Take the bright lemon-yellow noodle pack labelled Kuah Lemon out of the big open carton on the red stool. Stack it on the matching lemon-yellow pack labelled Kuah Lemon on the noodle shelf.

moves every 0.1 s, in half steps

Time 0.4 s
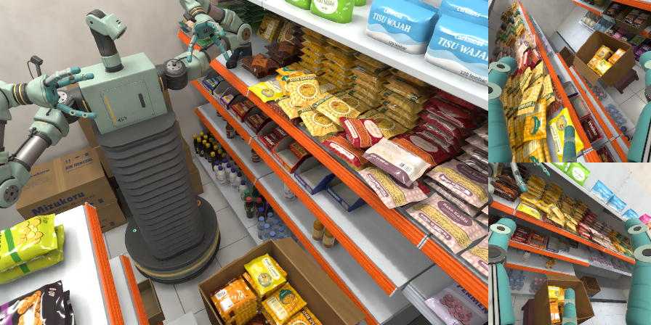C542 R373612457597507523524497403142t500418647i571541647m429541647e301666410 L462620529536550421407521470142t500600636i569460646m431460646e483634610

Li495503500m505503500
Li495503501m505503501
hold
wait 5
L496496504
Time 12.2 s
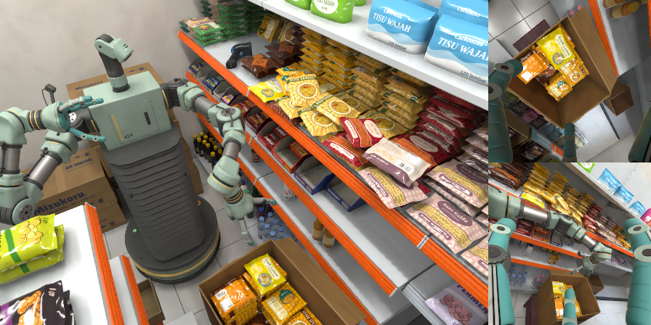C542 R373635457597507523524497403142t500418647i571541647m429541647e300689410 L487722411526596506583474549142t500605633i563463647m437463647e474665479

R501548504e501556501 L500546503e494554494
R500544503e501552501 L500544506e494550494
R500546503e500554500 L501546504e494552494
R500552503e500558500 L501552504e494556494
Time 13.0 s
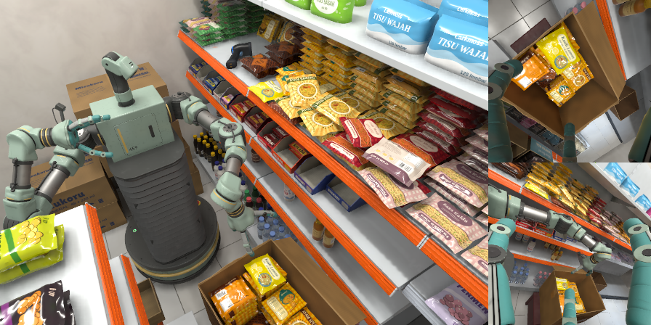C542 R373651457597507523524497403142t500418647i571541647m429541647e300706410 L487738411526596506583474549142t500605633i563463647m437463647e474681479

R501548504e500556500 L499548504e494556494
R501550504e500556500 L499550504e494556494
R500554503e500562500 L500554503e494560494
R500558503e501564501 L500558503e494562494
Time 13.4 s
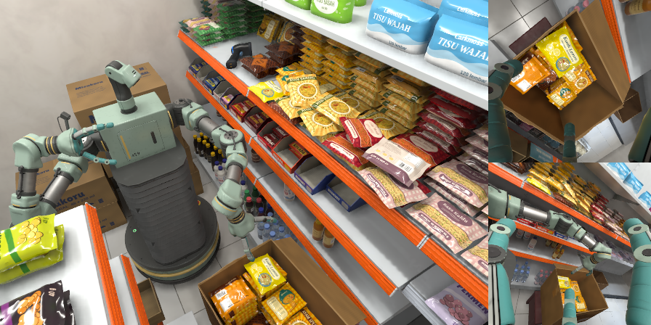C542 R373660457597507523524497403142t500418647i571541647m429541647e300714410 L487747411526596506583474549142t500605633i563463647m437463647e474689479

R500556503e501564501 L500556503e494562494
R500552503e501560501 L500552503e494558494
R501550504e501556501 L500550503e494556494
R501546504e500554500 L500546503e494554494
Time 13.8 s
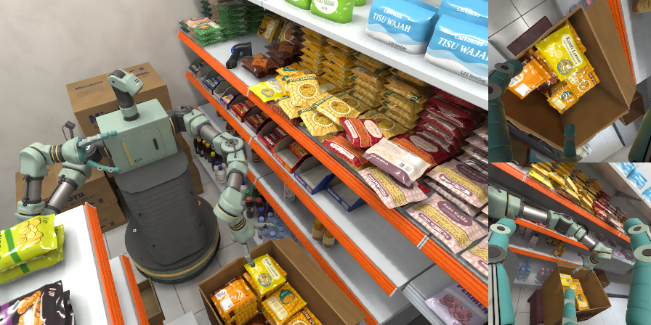C542 R373668457597507523524497403142t500418647i571541647m429541647e300723410 L487756411526596506583474549142t500605633i563463647m437463647e474698479

R501546504e500554500 L500546503e494552494
R500546503e500554500 L500546503e494552494
R500548503e500556500 L500548503e494554494
R500548503e501554499 L500548503e494554494
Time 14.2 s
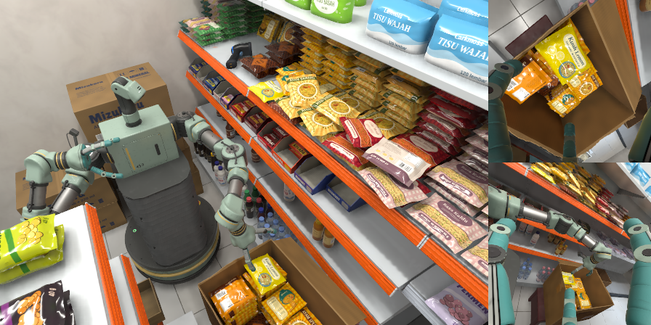C542 R373676457597507523524497403142t500418647i571541647m429541647e300731410 L487763411526596506583474549142t500605633i563463647m437463647e474706479

R500542503e504548496 L500542503e493552496
R500532503e504538496 L500532503e496542496
R500520503 L500520503e494530497
hold
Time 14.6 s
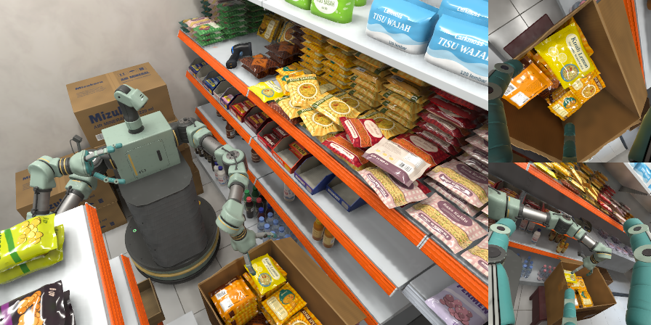C542 R373682457597507523524497403142t500418647i571541647m429541647e301736409 L487769411526596506583474549142t500605633i563463647m437463647e474713479

hold
hold
L500504503
L504520501497500506500
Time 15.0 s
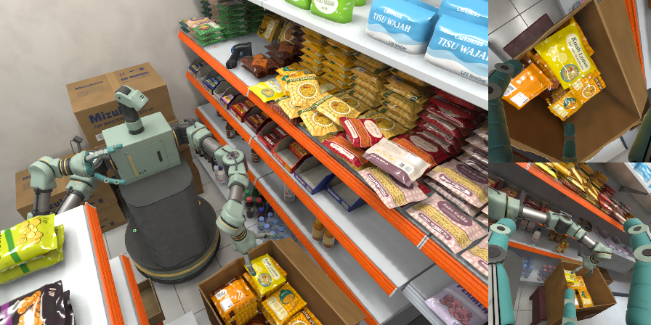C542 R373683457597507523524497403142t500418647i571541647m429541647e301737409 L487770411526596506583474549142t500605633i563463647m437463647e474713479

R500500503 L507542499496502513500
L513568496491502520500
L517588492489504525500
L517608492487504530500
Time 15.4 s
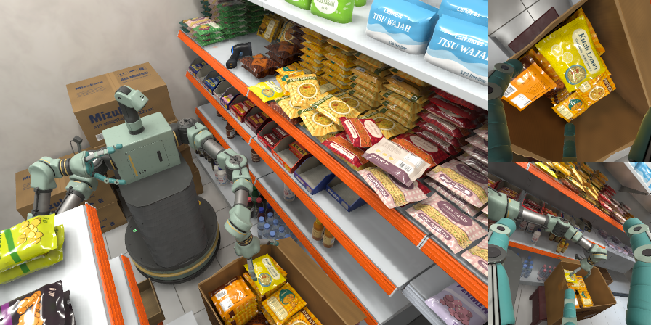C542 R373683457597507523524497403142t500418647i571541647m429541647e301737410 L489781410516599502586485548142t500605633i563463647m437463647e475720480

L516618490487504530500
L513620493490502524500
L510614496493502516500
L504600499
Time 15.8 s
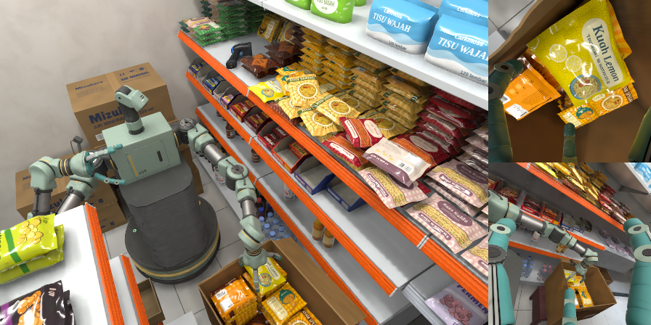C542 R373683457597507523524497403142t500418647i571541647m429541647e301737410 L491799408503600497588498548142t500605633i563463647m437463647e474732479

L501584501497500503500
L500566503
L500550503
L499530504
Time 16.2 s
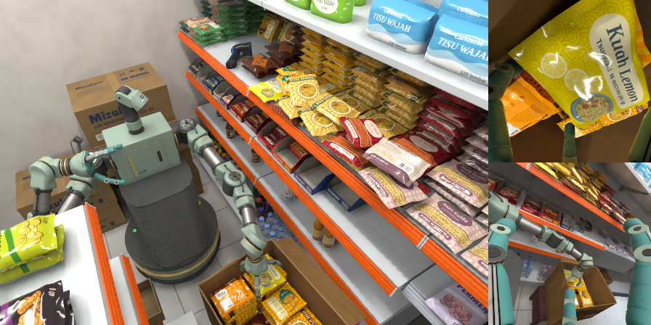C542 R373683457597507523524497403142t500418647i571541647m429541647e301737410 L491810408503600496588499548142t500605633i563463647m437463647e470739478

L499514504
hold
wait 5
L497496503
hold
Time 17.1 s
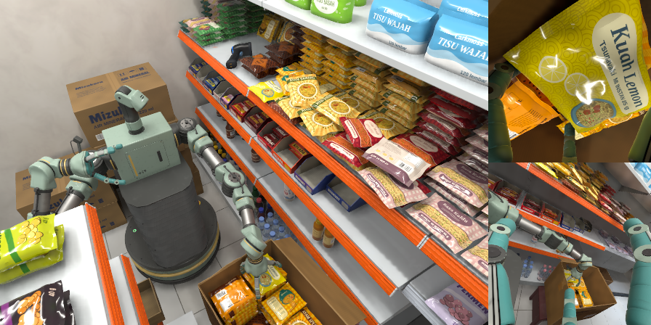C542 R373683457597507523524497403142t500418647i571541647m429541647e301737410 L491812408503600496588499548142t500605633i563463647m437463647e470740478

hold
Lt500470514i493504500m507504500
Lt500465514i490506500m510505500
Lt500470511i491505500m509505500
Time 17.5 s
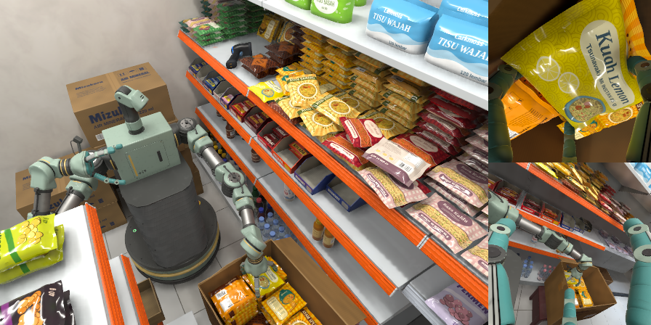C542 R373683457597507523524497403142t500418647i571541647m429541647e301737410 L491812408503600496588499548123t500578645i556467647m444467647e470740477

Lt500484503i492505500m508505500
Lt500492501i496502500m503503500
Lt500494500i496502500m503503500
Lt500493500i498502500m502502500
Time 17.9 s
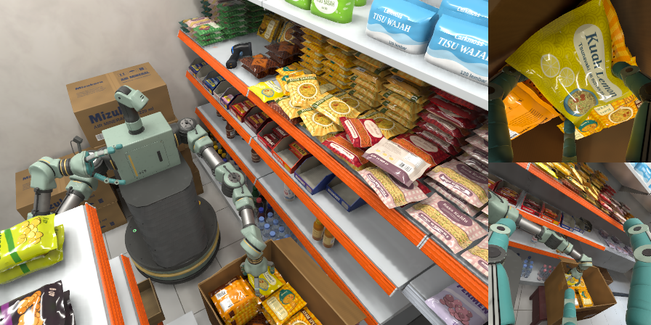C542 R373683457597507523524497403142t500418647i571541647m429541647e301737410 L491812408503600496588499548109t500568647i552469647m448470647e470740477

Lt500490500
Lt500497500i495504500m506503500
Lt500494501i489507500m511507500
Lt500492500i485509499m515509499
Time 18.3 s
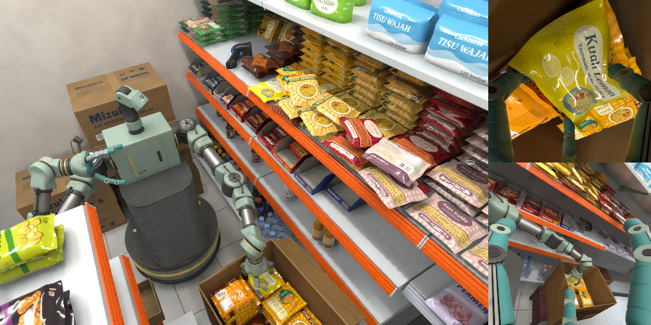C542 R373683457597507523524497403142t500418647i571541647m429541647e301737410 L491812408503600496588499548097t500563647i546473647m454473647e470740477

Lt500489500i486509499m514508499
Lt500491500i490506499
Lt500493500m505503500
hold
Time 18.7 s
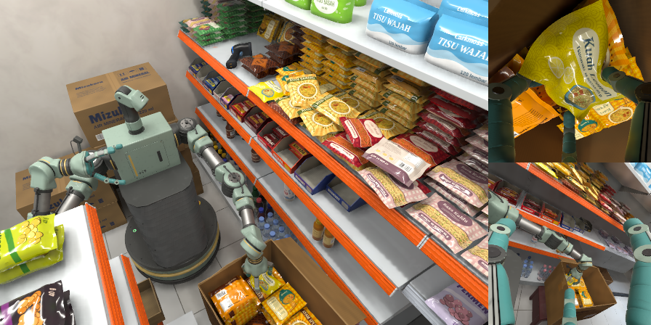C542 R373683457597507523524497403142t500418647i571541647m429541647e301737410 L491812408503600496588499548078t500555647i537478646m463478646e470740477

Li498502500
Lt500496500
Li499501500m501501500
Lt500498500
hold
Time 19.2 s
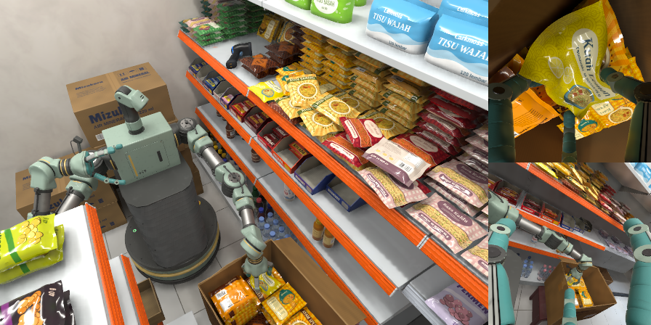C542 R373683457597507523524497403142t500418647i571541647m429541647e301737410 L491812408503600496588499548077t500553647i537478646m463478647e470740477

Li499501500m500501500
R500494503 L499492504
R500486503e501494501 L499486504i500501500e496492499
R500476503e501484501 L499476504e496484499
